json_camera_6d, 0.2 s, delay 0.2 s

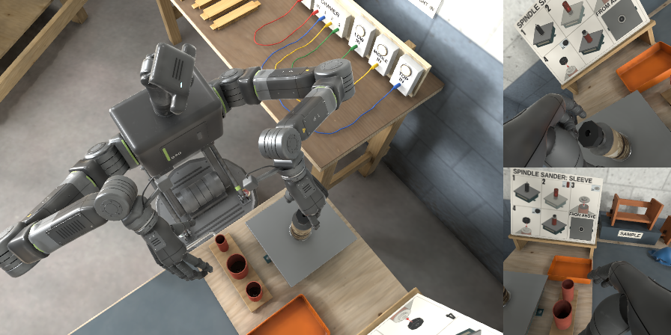R -121 180 859, 51 21 84, 35 84 -42, 96, tips 15 -12 123, 21 106 124, 4 106 125, -13 107 122, -28 104 102. L 126 113 934, 5 43 90, -65 -67 36, 54, tips 15 0 124, 15 -94 125, 6 -43 74, -9 -40 66, -21 -39 60. Base. Camera 1099, -5 -43 -90
{"right": {"position": [-0.121, 0.180, 0.859], "rotation": [0.787, -0.509, -0.349, 0.353, 0.835, -0.421], "gripper": 0.096, "thumb": [0.015, -0.012, 0.123], "index": [0.021, 0.106, 0.124], "middle": [0.004, 0.106, 0.125], "ring": [-0.013, 0.107, 0.122], "little": [-0.028, 0.104, 0.102]}, "left": {"position": [0.126, 0.113, 0.934], "rotation": [-0.761, 0.600, -0.246, -0.647, -0.675, 0.355], "gripper": 0.054, "thumb": [0.015, 0.000, 0.124], "index": [0.015, -0.094, 0.125], "middle": [0.006, -0.043, 0.074], "ring": [-0.009, -0.040, 0.066], "little": [-0.021, -0.039, 0.060]}, "base": [0.000, 0.000, 0.000]}

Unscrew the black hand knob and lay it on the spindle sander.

{"right": {"position": [-0.122, 0.182, 0.860], "rotation": [0.787, -0.508, -0.349, 0.353, 0.836, -0.420], "gripper": 0.096, "thumb": [0.015, -0.012, 0.123], "index": [0.021, 0.106, 0.124], "middle": [0.004, 0.106, 0.125], "ring": [-0.013, 0.107, 0.122], "little": [-0.028, 0.104, 0.102]}, "left": {"position": [0.130, 0.119, 0.931], "rotation": [-0.760, 0.602, -0.244, -0.647, -0.673, 0.357], "gripper": 0.053, "thumb": [0.015, 0.000, 0.124], "index": [0.015, -0.093, 0.125], "middle": [0.006, -0.043, 0.074], "ring": [-0.010, -0.040, 0.065], "little": [-0.021, -0.039, 0.059]}, "base": [0.000, 0.000, 0.000]}
